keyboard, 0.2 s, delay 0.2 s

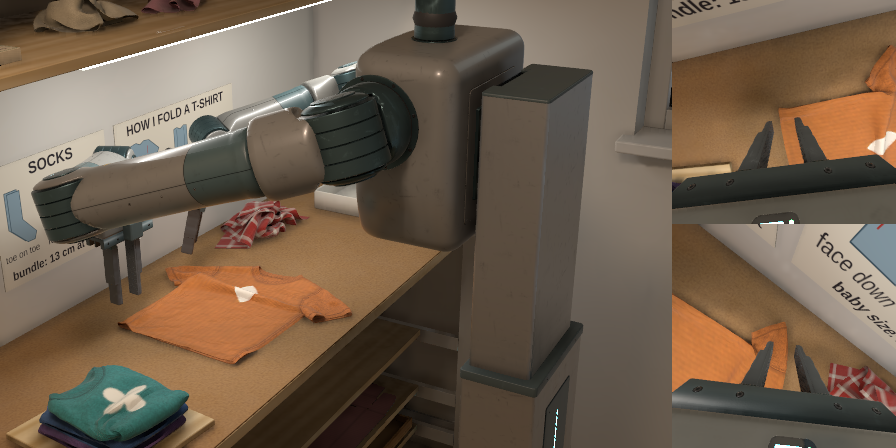R -321 815 1922, -24 96 14, 5 -13 99, 40. L -409 813 1671, 0 100 1, 54 0 84, 40. Base. Camera 892, 0 37 93, 100 1 0

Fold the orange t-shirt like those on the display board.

R> d25 r18 s12 k1 e5 l1 L> d19 r18 s10 e7
